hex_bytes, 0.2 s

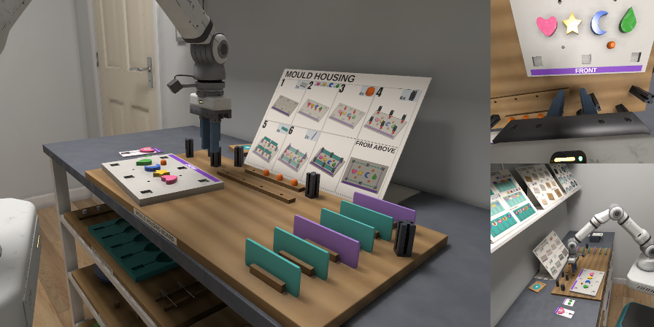R -80 215 862, 0 100 0, -61 -1 79, 30. Camera 305, 1 29 96, 100 -2 0

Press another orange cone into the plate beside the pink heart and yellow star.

65D6337FD80B7F87B6BB4
